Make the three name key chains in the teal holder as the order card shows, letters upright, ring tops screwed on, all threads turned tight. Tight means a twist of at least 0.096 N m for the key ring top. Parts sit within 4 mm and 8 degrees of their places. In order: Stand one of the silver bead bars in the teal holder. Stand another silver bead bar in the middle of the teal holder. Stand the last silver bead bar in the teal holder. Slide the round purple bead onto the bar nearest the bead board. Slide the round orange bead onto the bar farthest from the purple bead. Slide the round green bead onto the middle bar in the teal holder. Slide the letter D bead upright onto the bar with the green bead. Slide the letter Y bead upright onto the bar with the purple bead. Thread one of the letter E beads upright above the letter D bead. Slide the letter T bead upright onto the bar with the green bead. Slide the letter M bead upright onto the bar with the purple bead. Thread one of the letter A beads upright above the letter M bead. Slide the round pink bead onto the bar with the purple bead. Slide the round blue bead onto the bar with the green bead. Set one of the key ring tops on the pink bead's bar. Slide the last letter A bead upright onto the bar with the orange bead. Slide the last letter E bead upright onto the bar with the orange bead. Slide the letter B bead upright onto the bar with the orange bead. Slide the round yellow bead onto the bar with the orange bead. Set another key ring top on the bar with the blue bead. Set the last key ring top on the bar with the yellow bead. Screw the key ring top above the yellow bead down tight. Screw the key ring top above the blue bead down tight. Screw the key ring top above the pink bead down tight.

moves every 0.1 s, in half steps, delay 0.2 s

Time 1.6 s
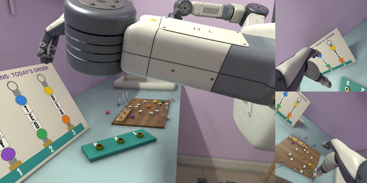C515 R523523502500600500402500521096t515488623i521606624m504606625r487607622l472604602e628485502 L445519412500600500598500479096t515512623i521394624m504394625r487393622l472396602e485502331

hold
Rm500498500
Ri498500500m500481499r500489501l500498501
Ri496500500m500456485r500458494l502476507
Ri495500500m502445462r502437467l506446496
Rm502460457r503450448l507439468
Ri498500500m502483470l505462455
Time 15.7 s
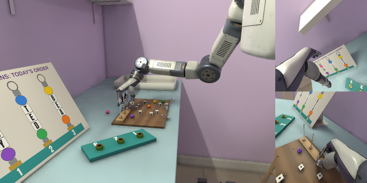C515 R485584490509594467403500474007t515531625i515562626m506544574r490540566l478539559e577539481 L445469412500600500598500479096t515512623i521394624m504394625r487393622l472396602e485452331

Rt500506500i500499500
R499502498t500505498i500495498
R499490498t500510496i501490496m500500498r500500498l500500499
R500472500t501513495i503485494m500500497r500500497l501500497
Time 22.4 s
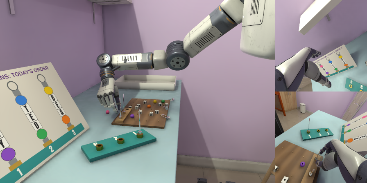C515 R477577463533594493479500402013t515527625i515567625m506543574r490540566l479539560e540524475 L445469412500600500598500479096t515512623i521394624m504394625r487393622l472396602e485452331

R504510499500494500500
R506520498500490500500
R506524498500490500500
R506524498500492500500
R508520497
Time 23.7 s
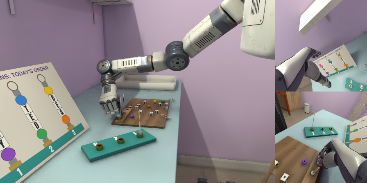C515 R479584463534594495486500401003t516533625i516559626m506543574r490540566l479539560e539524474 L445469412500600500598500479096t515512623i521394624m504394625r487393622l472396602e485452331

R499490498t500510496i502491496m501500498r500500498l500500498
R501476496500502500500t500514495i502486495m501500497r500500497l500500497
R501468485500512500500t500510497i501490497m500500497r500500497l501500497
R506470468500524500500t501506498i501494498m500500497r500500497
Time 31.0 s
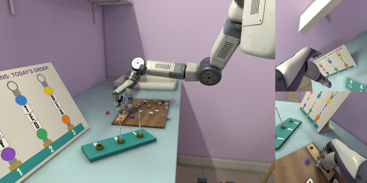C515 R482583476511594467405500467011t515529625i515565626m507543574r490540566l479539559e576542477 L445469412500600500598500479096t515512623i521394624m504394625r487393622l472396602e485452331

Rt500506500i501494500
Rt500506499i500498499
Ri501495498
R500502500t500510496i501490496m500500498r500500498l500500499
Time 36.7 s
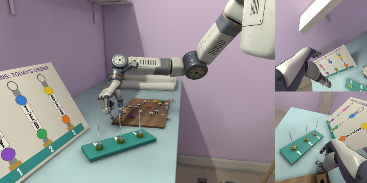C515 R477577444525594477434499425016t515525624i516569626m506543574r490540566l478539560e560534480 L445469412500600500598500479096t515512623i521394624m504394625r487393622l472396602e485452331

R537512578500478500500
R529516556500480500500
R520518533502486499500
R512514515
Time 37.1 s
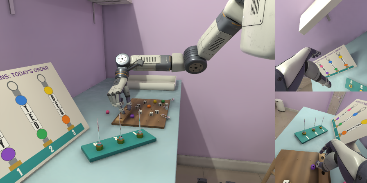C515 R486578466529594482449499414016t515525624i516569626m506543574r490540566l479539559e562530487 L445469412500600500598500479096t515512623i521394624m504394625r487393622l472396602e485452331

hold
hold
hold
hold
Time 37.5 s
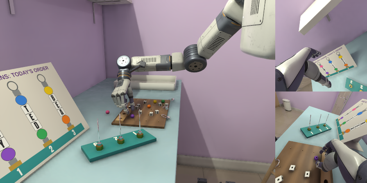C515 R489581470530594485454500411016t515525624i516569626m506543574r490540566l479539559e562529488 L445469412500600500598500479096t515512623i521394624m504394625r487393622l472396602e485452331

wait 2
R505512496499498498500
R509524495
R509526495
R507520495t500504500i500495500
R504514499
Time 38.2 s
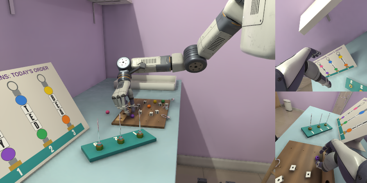C515 R490583470531594485455500411016t515525624i516569626m506543574r490540566l479539559e562529487 L445469412500600500598500479096t515512623i521394624m504394625r487393622l472396602e485452331

R502508499i500495500
Rt500503500i500495500
Rt500503500i500495500
Ri500494500
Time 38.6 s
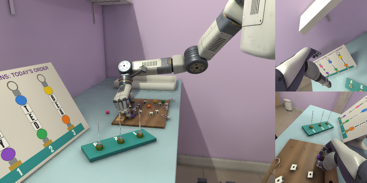C515 R491587469531594485455500411011t515528624i516564626m506543574r490540566l479539559e562530487 L445469412500600500598500479096t515512623i521394624m504394625r487393622l472396602e485452331

Rt499503501i500494500
R500498500t500503499i501495498
R501488502t500507498i501492497m500500497r500500498l500500498
R500476500498502501500t501510496i502491496r500500497
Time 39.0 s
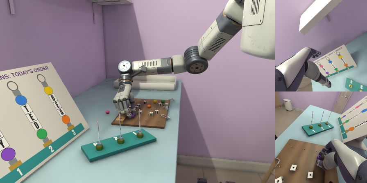C515 R491586469531594485455500411007t515530625i515560626m506543574r490540566l479539559e562530486 L445469412500600500598500479096t515512623i521394624m504394625r487393622l472396602e485452331

R503466490498510501500t501507498i501496498m500500497r500500497l501500497
R504460477500518500500t500505499i500497499m500500497r500500497
R508454459500526500500t500504499m500500497r500500497l500500498
R511448443500532500500m500500497l500501498
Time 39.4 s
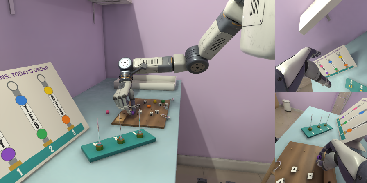C515 R491582468530594483452499412006t515531624i516559625m507544571r490540563l479539557e565530488 L445469412500600500598500479096t515512623i521394624m504394625r487393622l472396602e485452331

R515448431499534498500m500500497r500501498
R516450426499534498500t501505499i501494499l500501499
R516450420498534501500t501507498i501493498m500500498r500501498l500501498
R514452416498534501500t501508498i501492497m500501498r500501498
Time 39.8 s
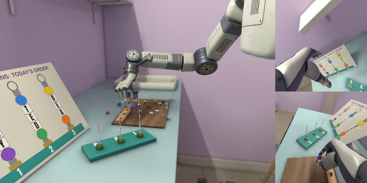C515 R493571457526594478434500425007t515530624i516560625m507544568r490540560l479540555e575533489 L445469412500600500598500479096t515512623i521394624m504394625r487393622l472396602e485452331

R515456418499534498500t501509498m500501497r500501498l500501498
R515462418499536498500t501510497i502491497r500501498l500501498
R516468422498534501500t501511497m500500498
R515478431498532501500i502490497r499501498e514530461
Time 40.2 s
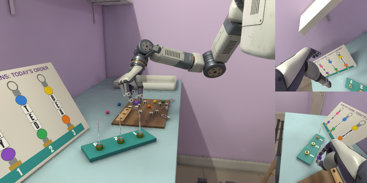C515 R496561439520594472418500443006t516531624i516559625m507545565r490542558l478541553e582536487 L445469412500600500598500479096t515512623i521394624m504394625r487393622l472396602e485452331

R511490447499526498500
R507502466500520500500
R503506484500510500500
Rt500507498i500493498
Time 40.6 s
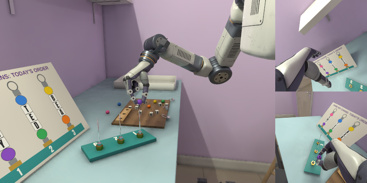C515 R499556424513594468407500464006t516531624i516559625m507545563r490543556l478542551e585541480 L445469412500600500598500479096t515512623i521394624m504394625r487393622l472396602e485452331

Rt501504499i500496499m500500501r500500501
Rm500500502r500499502l501499502
Rm500499503
Rt500504499r500499502
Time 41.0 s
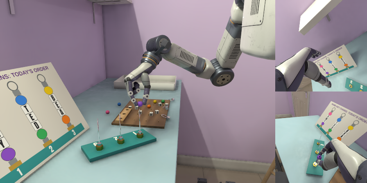C515 R500557422511594467405500469006t516531624i516560626m507545563r489543556l478542551e586543478 L445469412500600500598500479096t515512623i521394624m504394625r487393622l472396602e485452331

hold
hold
R497504499
R497510499
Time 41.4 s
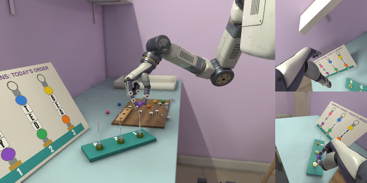C515 R500557422511594467405500468006t516531624i516560626m507544566r490541559l479541553e586543478 L445469412500600500598500479096t515512623i521394624m504394625r487393622l472396602e485452331

R497514499498502501500
R497518499
R500520500
R500526500
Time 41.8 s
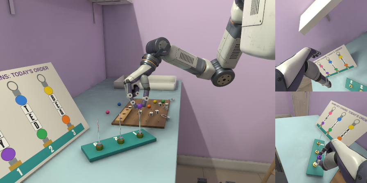C515 R499559422511594466405500469006t516531624i516560626m507544566r490541559l479541553e587543478 L445469412500600500598500479096t515512623i521394624m504394625r487393622l472396602e485452331

R500538500
R500550500
R502558499
R500560500
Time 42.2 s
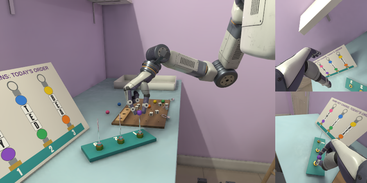C515 R499566422511593466405500469006t516531624i516560626m507544566r490541559l479541553e589544477 L445469412500600500598500479096t515512623i521394624m504394625r487393622l472396602e485452331

R500552500
R500540500t499503499i500496499m500500501l500500501
R500524500t500501500i500499500m500500501l500500501
R500510500t500499500i500501500m500500499l500500499
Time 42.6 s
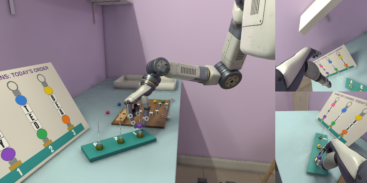C515 R499578422511593466405500469006t516531624i516560626m507544566r490541559l478541553e592545475 L445469412500600500598500479096t515512623i521394624m504394625r487393622l472396602e485452331

Rt501497500i500503500m500500499l500500499
Rt501495500i500505500
Rt500493500i500509500m500499503r500500502l501499502
Rt499497500i499506499m500500505r500500504l501499504
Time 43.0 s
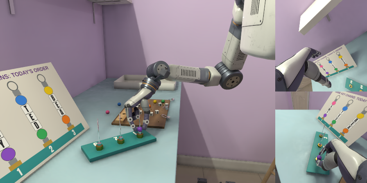C515 R499580422511593466405500469009t516529624i516562626m507544566r490541559l478541553e593545474 L445469412500600500598500479096t515512623i521394624m504394625r487393622l472396602e485452331

hold
R501498502m499500505r500501503l500500503
R499486515500502500500m499500502r500500502
R500474536500506500500m500500502r500500502l500500502
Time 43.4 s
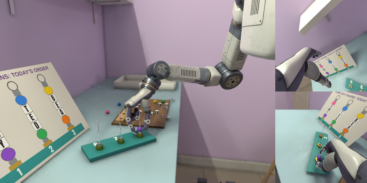C515 R499580422511594466405500469017t516524624i515569625m507543570r490541562l479540556e593545474 L445469412500600500598500479096t515512623i521394624m504394625r487393622l472396602e485452331

R504474564502512499500m500501502
R512480585500518500500r500499501e535476532
R514488597500518500500r500499501e544474533
R517492600500518500500l501499501
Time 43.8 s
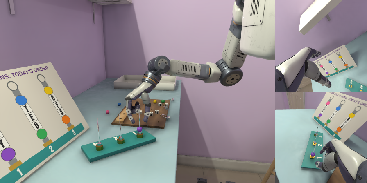C515 R499575432508594466403500476017t515525624i515570625m506543573r490541565l478540559e595543478 L445469412500600500598500479096t515512623i521394624m504394625r487393622l472396602e485452331

R517496600500518500500
R519500599500516500500
R520502601502516499500
R520504601502516499500
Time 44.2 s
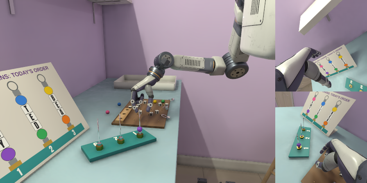C515 R503573453504594465401500489017t515525624i515570625m506544574r490540566l479539560e605536486 L445469412500600500598500479096t515512623i521394624m504394625r487393622l472396602e485452331

R520506601500518500500e531474516
R519508599500518500500e527478511
R519510599502516499500e522480509
R521512599502516499500e518484508
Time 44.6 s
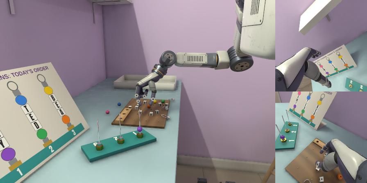C515 R507574475499594465400500501017t515525624i515570625m506544574r490540566l479539560e613530491 L445469412500600500598500479096t515512623i521394624m504394625r487393622l472396602e485452331

R520516595500518500500
R518518585500518500500
R512520562502514499500
R509522537502510499500
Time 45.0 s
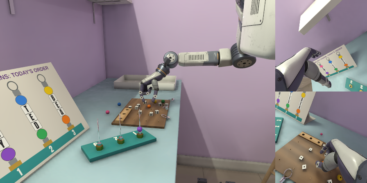C515 R511577496495594465401500514017t515525624i515570625m506544574r490540566l479539560e617526493 L445469412500600500598500479096t515512623i521394624m504394625r487393622l472396602e485452331

R504516518502506499500
hold
hold
hold
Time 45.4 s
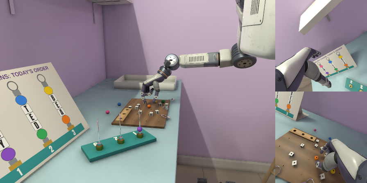C515 R512581503493594467402500521017t515525624i515570625m506544574r490540566l479539560e617526492 L445469412500600500598500479096t515512623i521394624m504394625r487393622l472396602e485452331

hold
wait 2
R498512494
R497524491498500501500
R497526491
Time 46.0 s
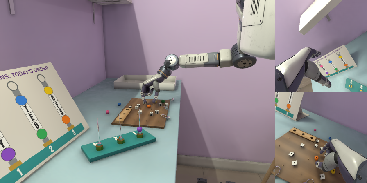C515 R512581503493594467402500521017t515525624i515570625m506544574r490540566l479539560e617526492 L445469412500600500598500479096t515512623i521394624m504394625r487393622l472396602e485452331

R498520494t499504500i500497500
R499512496
R499506498t500504500
Rt500503500i500497500
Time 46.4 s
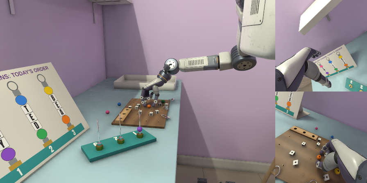C515 R512586501493594466402500521015t515526624i515568625m506544574r490540566l479539560e616528491 L445469412500600500598500479096t515512623i521394624m504394625r487393622l472396602e485452331

Rt500503500i500497500
Rt500503500i500497500
Rt500503500i500497500
Rt500503500i500497500
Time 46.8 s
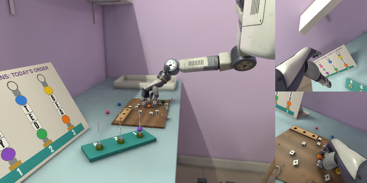C515 R512586501493594466402500521009t515530624i515565625m506544574r490540566l479539560e616529490 L445469412500600500598500479096t515512623i521394624m504394625r487393622l472396602e485452331

Rt500503500i500496500
R500496500t500499500i500499500
R499482498t501504499i501496499m500500499l500500499
R495470493500498500500t501509497i501492497m500500497r500500497l500500497
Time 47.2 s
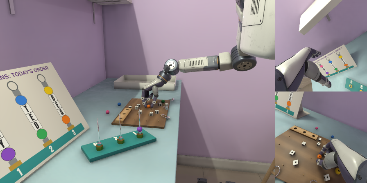C515 R512586501493594466402500521006t515532624i515563625m506544574r490540566l479539560e616529490 L445469412500600500598500479096t515512623i521394624m504394625r487393622l472396602e485452331

R488466479500492500500t501511497i501491497l501500497
R478464457500486500500m500500497r500500497
R468462435500480500500t501510497i502491497m500500497r500500497l501501497
R462462418500478500500m500500497
